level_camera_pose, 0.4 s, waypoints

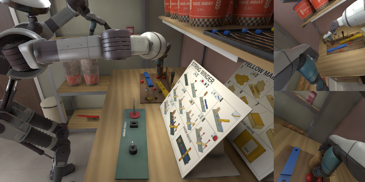R 160 439 1181, 3 98 17, 19 -17 97, 67, tips 22 14 153, 30 102 155, 6 102 155. L -248 203 1147, 0 100 0, -91 0 -41, 119, tips 21 14 152, 30 -130 154, 6 -130 154. Camera 1406, -1 47 88, 100 2 0
R540610545503598517519483597067t500500500i500500500m500500500 L438551537500600500409500459119t500500500i500500500m500500500

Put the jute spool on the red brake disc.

R540610545503598517519483597053t500508500i500492500m500491500
